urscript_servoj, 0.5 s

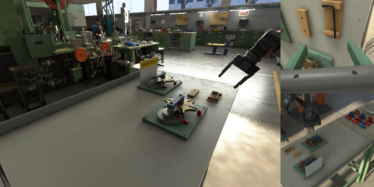R joints 52 56 59 -148 -73 -5, 582 -396 116, 35 37 -86, -76 -42 -49, 80. Torso joints 476. Base. Camera 171 309 376, 81 -40 -43, -45 -89 -1
servoj([0.9088, 0.9806, 1.0322, -2.5815, -1.2681, -0.0939])
rq_move(70)
set_torso([0.476])
set_base([0.000, 0.000, 0.0000])

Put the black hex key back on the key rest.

servoj([0.9105, 0.9592, 1.0404, -2.5846, -1.2835, -0.0882])
set_base([0.000, 0.000, -0.0001])
